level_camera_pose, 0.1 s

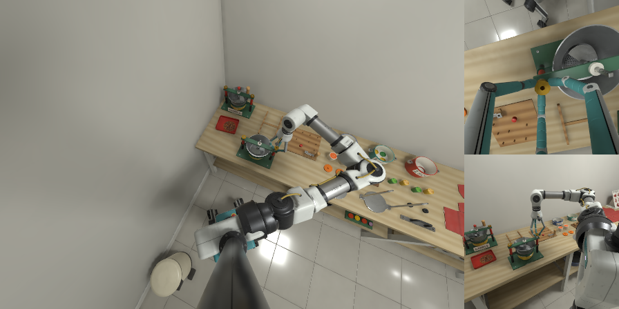R 280 887 433, 0 100 0, -36 0 93, 23, tips 0 -17 199, 16 9 201, -15 9 200. Camera 1891, 0 92 40, 100 1 0
R570722358500600500464500593023t500500500i500500500m500500500

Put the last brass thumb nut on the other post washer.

R570724358500600499464500593008t500513496i480488492m518490493
